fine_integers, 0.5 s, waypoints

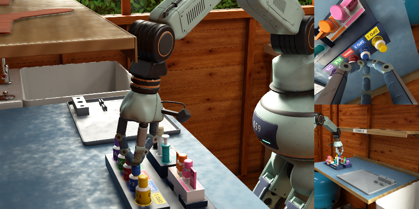R 577 342 110, 14 0 -99, 91 39 13, 0, tips 0 -6 146, 5 6 147, -8 4 147. Base. Camera 778 1164 512, -27 -91 -32, -96 29 -1
57674,34158,10996,16704,25162,1223,0,0,-634,14618,461,567,14680,-826,397,14659,0,0,0

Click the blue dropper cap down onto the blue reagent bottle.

57732,34174,9158,16599,25246,1242,3944,0,2330,12375,-3007,-1673,11077,2877,-1571,11127,5,-7,-1
